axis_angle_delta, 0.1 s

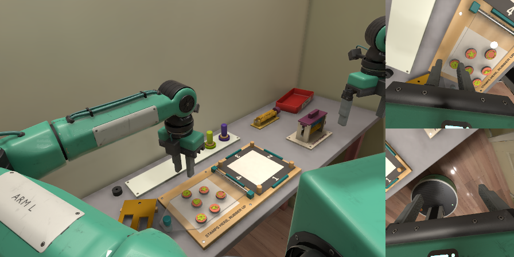R 465 -274 178, 0 0 -100, 0 -100 0, 110. L 517 209 88, 1 0 -100, -75 -66 -1, 30. Camera 2 282 518, 84 -17 -51, -24 -97 -7

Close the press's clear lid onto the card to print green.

right position: 0.0 0.0 0.0; rotation: -0.72 -0.68 -0.12 0.1
left position: -4.6 3.2 -0.6; rotation: 0.00 0.10 -0.99 6.1
